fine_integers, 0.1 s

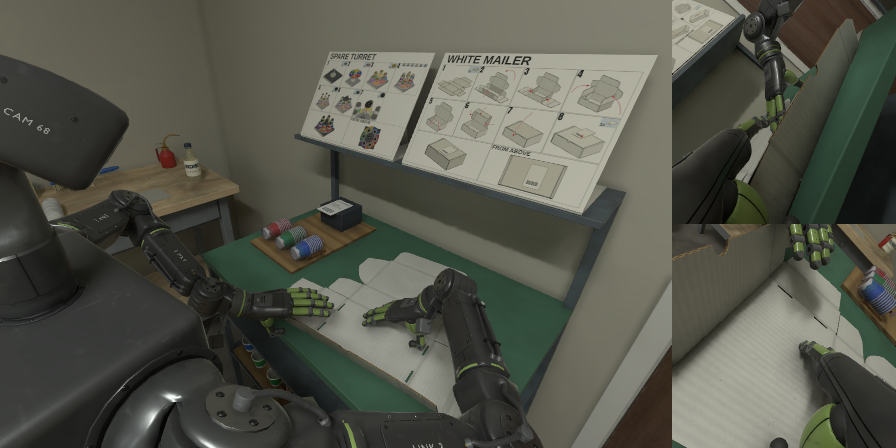R 532 -176 876, 2 -6 -100, 4 100 -6, 96, tips 15 19 106, 26 140 100, 1 153 101, -17 145 98, -37 122 87. L 408 42 902, 41 -21 -89, -56 71 -43, 96, tips 16 -17 107, 26 -140 100, 4 -150 106, -17 -142 101, -38 -121 87. Base. Camera -3 -370 1501, 72 50 -48, 57 -82 -1
53207,-17605,87624,629,31203,-959,9600,1535,1883,10569,2555,14040,10040,78,15337,10143,-1743,14528,9751,-3741,12204,8660,40774,4232,90182,-9714,25993,-5032,9600,1613,-1735,10661,2644,-14028,10040,429,-14996,10565,-1681,-14151,10067,-3750,-12137,8703,0,0,0

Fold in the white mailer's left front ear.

52681,-17835,85639,434,31443,-1492,9590,1618,1796,10647,2626,13903,10182,409,14377,11121,-1747,14646,9576,-3735,12208,8656,40965,4182,90188,-9760,25999,-5020,9600,1607,-1757,10658,2648,-14026,10043,430,-14995,10567,-1670,-14123,10149,-3747,-12139,8700,2,8,-1
